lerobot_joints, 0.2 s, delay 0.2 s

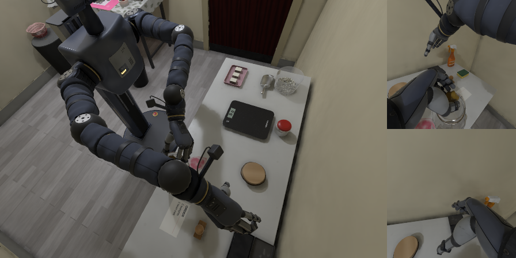R joints 108 33 -110 33 110 -46 37, 811 -379 251, 32 39 -86, 86 -50 9, 96, tips 15 -12 123, 21 105 124, 4 106 126, -13 107 122, -27 101 104. L joints 98 -13 -93 60 79 -30 76, 557 -339 208, -16 -69 -70, -92 36 -14, 32, tips 15 -21 124, 21 -67 126, 3 -69 126, -12 -61 122, -28 -63 109. Torso joints 639. Camera 767 -479 800, -28 41 -87, 90 42 -9
{"right_j1.pos": 107.7, "right_j2.pos": 32.7, "right_j3.pos": -110.4, "right_j4.pos": 32.9, "right_j5.pos": 109.6, "right_j6.pos": -46.3, "right_j7.pos": 36.6, "right_grip.pos": 100, "right_thumb_x.pos": 15.4, "right_thumb_y.pos": -11.9, "right_thumb_z.pos": 123.1, "right_index_x.pos": 20.7, "right_index_y.pos": 105.4, "right_index_z.pos": 124.3, "right_middle_x.pos": 3.6, "right_middle_y.pos": 106.0, "right_middle_z.pos": 125.6, "right_ring_x.pos": -12.8, "right_ring_y.pos": 106.7, "right_ring_z.pos": 121.8, "right_little_x.pos": -27.3, "right_little_y.pos": 101.4, "right_little_z.pos": 103.8, "left_j1.pos": 97.7, "left_j2.pos": -12.8, "left_j3.pos": -93.2, "left_j4.pos": 59.9, "left_j5.pos": 78.7, "left_j6.pos": -30.3, "left_j7.pos": 75.8, "left_grip.pos": 33, "left_thumb_x.pos": 14.8, "left_thumb_y.pos": -21.1, "left_thumb_z.pos": 124.2, "left_index_x.pos": 21.3, "left_index_y.pos": -67.3, "left_index_z.pos": 125.7, "left_middle_x.pos": 3.3, "left_middle_y.pos": -69.0, "left_middle_z.pos": 125.8, "left_ring_x.pos": -12.2, "left_ring_y.pos": -60.7, "left_ring_z.pos": 121.5, "left_little_x.pos": -27.7, "left_little_y.pos": -63.0, "left_little_z.pos": 109.3, "t1.pos": 639.4}

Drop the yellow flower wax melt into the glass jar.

{"right_j1.pos": 107.8, "right_j2.pos": 32.8, "right_j3.pos": -110.4, "right_j4.pos": 33.1, "right_j5.pos": 109.5, "right_j6.pos": -46.3, "right_j7.pos": 36.7, "right_grip.pos": 100, "right_thumb_x.pos": 15.4, "right_thumb_y.pos": -12.1, "right_thumb_z.pos": 123.5, "right_index_x.pos": 21.2, "right_index_y.pos": 105.1, "right_index_z.pos": 124.5, "right_middle_x.pos": 3.7, "right_middle_y.pos": 106.2, "right_middle_z.pos": 125.6, "right_ring_x.pos": -12.7, "right_ring_y.pos": 106.0, "right_ring_z.pos": 121.8, "right_little_x.pos": -27.9, "right_little_y.pos": 103.3, "right_little_z.pos": 102.7, "left_j1.pos": 100.6, "left_j2.pos": -12.2, "left_j3.pos": -89.6, "left_j4.pos": 59.9, "left_j5.pos": 81.8, "left_j6.pos": -34.1, "left_j7.pos": 73.4, "left_grip.pos": 90, "left_thumb_x.pos": 14.8, "left_thumb_y.pos": 7.8, "left_thumb_z.pos": 124.3, "left_index_x.pos": 21.3, "left_index_y.pos": -99.9, "left_index_z.pos": 125.9, "left_middle_x.pos": 4.3, "left_middle_y.pos": -99.5, "left_middle_z.pos": 125.9, "left_ring_x.pos": -12.3, "left_ring_y.pos": -95.1, "left_ring_z.pos": 122.9, "left_little_x.pos": -29.2, "left_little_y.pos": -98.1, "left_little_z.pos": 106.1, "t1.pos": 639.5}
